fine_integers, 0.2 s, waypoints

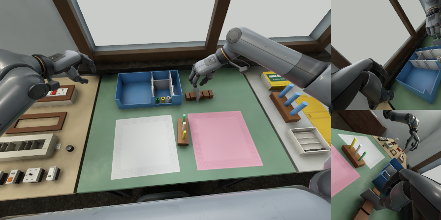R 580 -198 878, 13 8 -99, -10 99 6, 13, tips 17 32 124, 25 61 125, 6 61 125, -13 40 67. L 563 237 983, 29 -16 -94, -83 44 -33, 30, tips 17 -23 124, 26 -70 125, 6 -70 124, -13 -41 67. Base. Camera 120 -7 1362, 56 -5 -82, -9 -100 0
57995,-19837,87819,-1462,30026,1073,1300,1692,3175,12371,2479,6129,12492,560,6121,12459,-1307,3994,6688,56274,23731,98294,-15153,25175,-4373,3003,1705,-2336,12363,2560,-6980,12466,560,-6998,12441,-1312,-4051,6713,0,0,0

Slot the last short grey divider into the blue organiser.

58313,-19974,86145,-1406,31100,1649,1303,1713,3245,12373,2531,6129,12493,560,6128,12456,-1311,3993,6699,56359,23738,98234,-15160,25183,-4367,3025,1709,-2372,12418,2551,-6980,12454,560,-7014,12433,-1314,-4051,6724,1,0,0
